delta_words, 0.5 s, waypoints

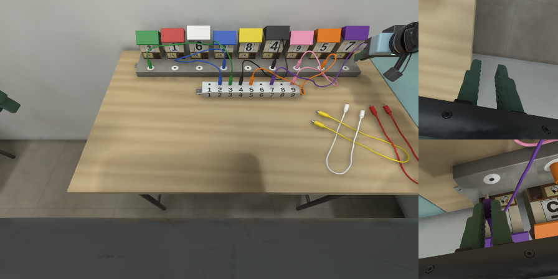R 491 360 514, 2 77 63, -100 1 1, 10. L -390 256 222, 0 100 8, -100 0 8, 20. Base. Head 0 60. Camera 439, 0 87 50, 100 0 0

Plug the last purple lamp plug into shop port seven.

R left 8 down 4 away 4 tipaway 0 close 10 L right 0 B500500500 E499500
